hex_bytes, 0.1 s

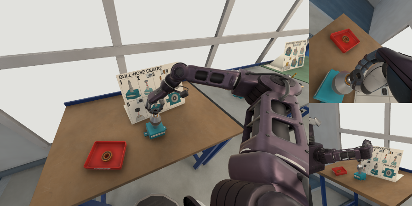R 4 350 333, 0 100 0, -98 0 -19, 24, tips 13 21 104, 20 57 105, 5 58 105, -9 36 47, -18 35 43. Base. Camera 527, 0 67 74, 100 0 0

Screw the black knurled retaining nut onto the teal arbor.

7FE801830800800800E3D800800800800800800800800800800800800800800800800800800
